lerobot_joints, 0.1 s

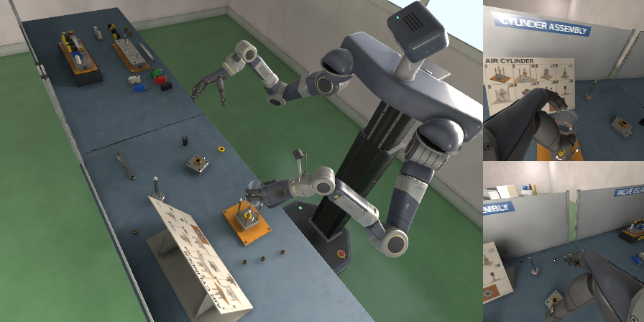R joints 77 50 -36 102 56 -89 41, 480 -441 334, 40 47 -79, 76 -64 0, 96, tips 15 -12 123, 21 106 124, 4 106 125, -13 107 122, -28 104 102. L joints 26 47 -65 102 34 -64 72, 522 -54 254, 3 -69 -73, -100 -3 0, 50, tips 15 -13 124, 23 -78 125, 6 -79 125, -10 -43 56, -22 -42 51. Torso joints 639. Base. Camera 999 371 1122, -44 -48 -76, -82 57 11
{"right_j1.pos": 77.2, "right_j2.pos": 50.1, "right_j3.pos": -35.6, "right_j4.pos": 102.4, "right_j5.pos": 55.8, "right_j6.pos": -88.6, "right_j7.pos": 40.9, "right_grip.pos": 100, "right_thumb_x.pos": 14.9, "right_thumb_y.pos": -12.0, "right_thumb_z.pos": 123.1, "right_index_x.pos": 21.1, "right_index_y.pos": 105.7, "right_index_z.pos": 124.2, "right_middle_x.pos": 4.0, "right_middle_y.pos": 106.2, "right_middle_z.pos": 125.3, "right_ring_x.pos": -12.5, "right_ring_y.pos": 106.7, "right_ring_z.pos": 121.6, "right_little_x.pos": -28.2, "right_little_y.pos": 104.4, "right_little_z.pos": 102.2, "left_j1.pos": 26.2, "left_j2.pos": 46.9, "left_j3.pos": -64.7, "left_j4.pos": 102.2, "left_j5.pos": 33.9, "left_j6.pos": -63.5, "left_j7.pos": 72.4, "left_grip.pos": 52, "left_thumb_x.pos": 15.0, "left_thumb_y.pos": -13.3, "left_thumb_z.pos": 124.5, "left_index_x.pos": 23.5, "left_index_y.pos": -77.7, "left_index_z.pos": 125.2, "left_middle_x.pos": 6.3, "left_middle_y.pos": -78.6, "left_middle_z.pos": 125.4, "left_ring_x.pos": -10.0, "left_ring_y.pos": -43.0, "left_ring_z.pos": 55.9, "left_little_x.pos": -21.9, "left_little_y.pos": -41.7, "left_little_z.pos": 50.7, "t1.pos": 639.4, "forward.pos": 0.0, "left.pos": 0.0, "turn_left.pos": 0.0}

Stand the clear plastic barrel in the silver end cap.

{"right_j1.pos": 77.2, "right_j2.pos": 50.0, "right_j3.pos": -35.6, "right_j4.pos": 102.5, "right_j5.pos": 55.8, "right_j6.pos": -88.6, "right_j7.pos": 40.9, "right_grip.pos": 100, "right_thumb_x.pos": 14.9, "right_thumb_y.pos": -11.9, "right_thumb_z.pos": 123.1, "right_index_x.pos": 21.1, "right_index_y.pos": 105.6, "right_index_z.pos": 124.3, "right_middle_x.pos": 3.9, "right_middle_y.pos": 106.2, "right_middle_z.pos": 125.3, "right_ring_x.pos": -12.6, "right_ring_y.pos": 106.7, "right_ring_z.pos": 121.6, "right_little_x.pos": -28.2, "right_little_y.pos": 104.3, "right_little_z.pos": 102.2, "left_j1.pos": 25.8, "left_j2.pos": 46.7, "left_j3.pos": -65.4, "left_j4.pos": 100.5, "left_j5.pos": 36.2, "left_j6.pos": -60.7, "left_j7.pos": 69.8, "left_grip.pos": 36, "left_thumb_x.pos": 15.7, "left_thumb_y.pos": -25.1, "left_thumb_z.pos": 123.4, "left_index_x.pos": 23.2, "left_index_y.pos": -72.1, "left_index_z.pos": 124.5, "left_middle_x.pos": 6.2, "left_middle_y.pos": -72.4, "left_middle_z.pos": 124.3, "left_ring_x.pos": -10.1, "left_ring_y.pos": -43.2, "left_ring_z.pos": 55.8, "left_little_x.pos": -21.4, "left_little_y.pos": -41.3, "left_little_z.pos": 51.0, "t1.pos": 640.0, "forward.pos": 0.1, "left.pos": -0.1, "turn_left.pos": 0.0}
